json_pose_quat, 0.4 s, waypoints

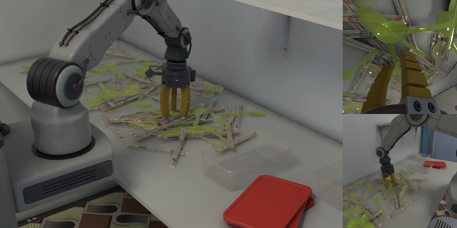R 509 194 22, -12 -5 -99, -51 -85 11, 38. Camera -391 -1172 768, 50 76 -41, 83 -56 -3
{"arm": {"position": [0.509, 0.194, 0.022], "rotation": [0.042, 0.961, -0.268, -0.051], "gripper": 0.038}}

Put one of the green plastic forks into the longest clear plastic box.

{"arm": {"position": [0.507, 0.195, 0.018], "rotation": [0.005, 0.951, -0.309, -0.005], "gripper": 0.037}}
